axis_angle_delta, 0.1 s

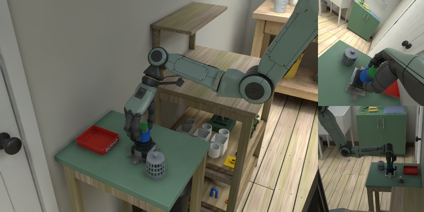R 582 0 103, -1 0 -100, 43 90 0, 55, tips 20 19 149, 31 93 150, 8 92 150, -13 49 75. Camera 328 860 772, 19 -82 -53, -97 -23 1

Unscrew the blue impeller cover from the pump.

position: 0.0 0.1 0.0; rotation: 0.01 -0.01 -1.00 19.6; gripper: 5.5; thumb: -0.1 0.1 0.0; index: 0.0 0.0 0.0; middle: 0.0 0.0 0.0; ring: 0.0 0.0 0.3
